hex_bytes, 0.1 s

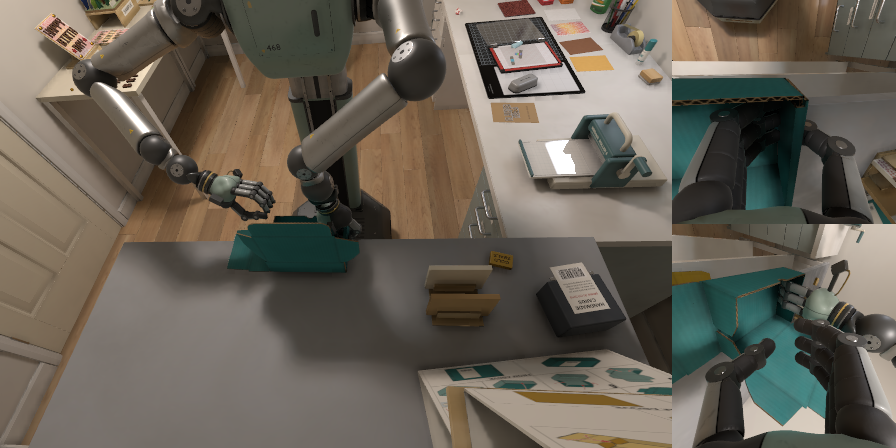R -272 710 548, 84 45 -29, 52 -82 23, 22, tips 0 -19 144, 23 20 146, 0 20 146, -23 20 146. L -61 822 515, 20 98 -2, 97 -20 -11, 4, tips 0 12 143, 23 -11 144, 0 -10 145, -23 -9 144. Base. Camera 1666, -9 82 56, 99 11 0

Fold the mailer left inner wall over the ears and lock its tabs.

8307D57EA7EF7E783EC688008008008008008008008008008008008007FD8027FB81B80A7F9FFF8008868418007D18138007D28128007DF80F800800800
